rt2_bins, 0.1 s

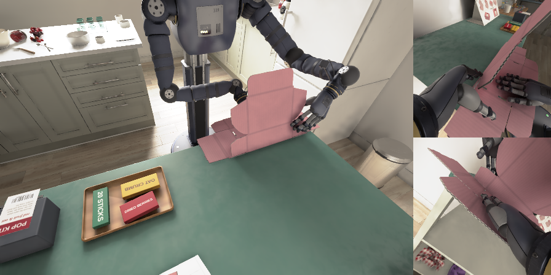R 449 102 808, 41 3 -91, 90 17 41, 30, tips 55 104 74, 27 144 96, 4 154 102, -18 144 98, -40 124 84. L 558 195 929, -46 -41 -78, -75 66 9, 96, tips 15 12 123, 22 -101 126, 4 -106 126, -12 -107 122, -28 -105 102. Base. Camera 1011 -369 1419, -67 26 -70, 37 93 0

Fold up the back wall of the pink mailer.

0 128 128 128 128 128 128 215 128 128 128 128 128 128 128 128 128 128 128 128 128 128 128 133 129 129 124 137 137 0 128 128 128 128 128 128 128 128 128 128 128 128 128 128 128 128 128 128
